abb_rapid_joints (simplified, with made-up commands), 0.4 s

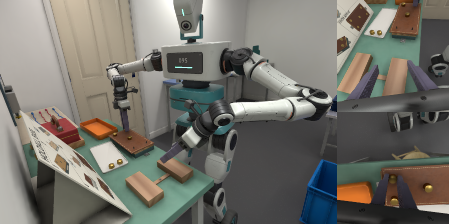R joints 69 67 -80 130 -103 88 -97, 338 -263 869, 0 0 -100, 36 93 0, 23. L joints 42 60 -52 112 -83 58 -44, 433 126 902, 12 -70 -71, -99 -17 0, 76. Torso joints 367. Base. Camera 874 517 1281, -71 -62 -34, -63 77 -7
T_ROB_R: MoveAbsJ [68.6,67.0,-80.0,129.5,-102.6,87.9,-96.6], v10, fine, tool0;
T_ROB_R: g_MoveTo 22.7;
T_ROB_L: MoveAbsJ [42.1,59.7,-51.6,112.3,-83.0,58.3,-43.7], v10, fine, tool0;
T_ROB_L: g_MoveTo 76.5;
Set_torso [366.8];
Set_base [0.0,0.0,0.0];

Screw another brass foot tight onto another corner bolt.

T_ROB_R: MoveAbsJ [66.0,67.0,-77.7,129.4,-103.4,88.3,-43.5], v30, fine, tool0;
T_ROB_R: g_MoveTo 12.8;
Set_base [-0.1,0.0,0.0];
